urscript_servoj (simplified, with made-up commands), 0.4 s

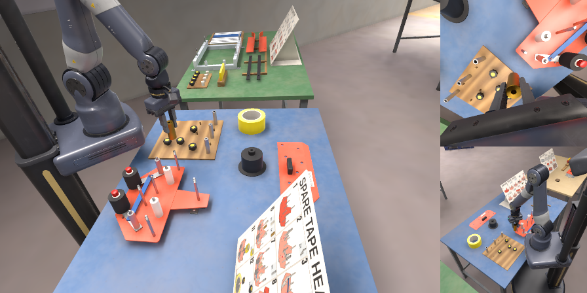R joints 46 19 127 1 34 22, 235 -181 160, 1 1 -100, -94 -35 -1, 27. Torso joints 576. Base. Camera 22 -921 625, 37 70 -61, 84 -53 -9
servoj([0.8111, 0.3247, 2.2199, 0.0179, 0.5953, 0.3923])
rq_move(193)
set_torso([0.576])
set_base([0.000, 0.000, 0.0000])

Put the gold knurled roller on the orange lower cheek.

servoj([1.1796, 0.3303, 2.1615, 0.0019, 0.6488, 0.0362])
rq_move(253)
set_base([0.000, 0.000, 0.0004])
